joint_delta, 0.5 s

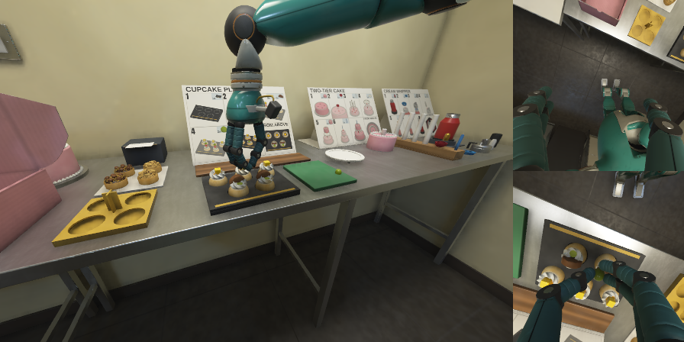R joints 89 73 -82 103 94 -77 -47, 471 -274 94, 0 0 -100, -10 99 0, 7, tips 0 -13 145, 12 9 145, -12 14 146. L joints 117 73 -60 101 -58 115 -26, 383 215 412, -1 0 -100, 0 -100 0, 126, tips 0 75 145, 12 -74 147, -12 -74 147. Torso joints 469. Base. Head -39 24. Camera 179 -59 234, 71 -58 -41, -63 -77 0

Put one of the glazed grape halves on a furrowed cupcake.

R499471501502488505527493t500503499i500500500m500496499
